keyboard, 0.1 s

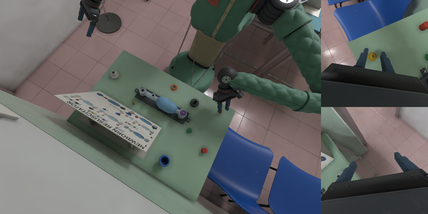R -362 651 641, -54 79 -30, -49 0 87, 110. L 404 786 234, 22 78 -59, -93 0 -36, 36. Base. Camera 1630, 6 95 29, 100 -6 0

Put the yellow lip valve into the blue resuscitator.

L> f6
